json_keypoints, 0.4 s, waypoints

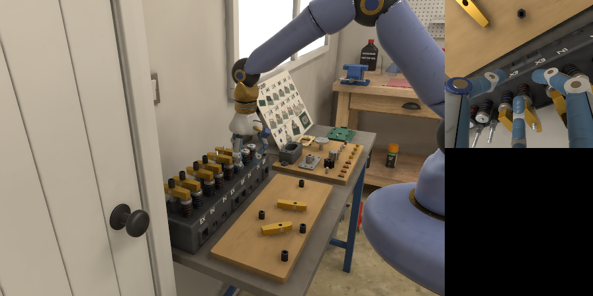R 559 44 169, 3 -2 -100, 84 54 1, 41, tips 0 -28 147, 25 14 146, -25 14 146. Base. Camera 141 823 594, 49 -77 -40, -85 -52 -3
{"arm": {"points": [555.8, 46.4, 288.5, 533.7, 27.8, 168.1, 584.9, 60.7, 169.0], "thumb": [0.0, -28.2, 146.7], "index": [24.9, 14.3, 146.1], "middle": [-24.5, 14.2, 146.2]}, "base": [0.0, 0.0, 0.000]}

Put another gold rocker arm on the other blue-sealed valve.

{"arm": {"points": [503.9, 78.0, 268.1, 474.5, 76.2, 147.8, 535.4, 76.4, 148.4], "thumb": [0.0, -28.0, 146.5], "index": [23.8, 13.5, 146.3], "middle": [-23.9, 13.6, 146.6]}, "base": [0.4, -0.2, 0.000]}
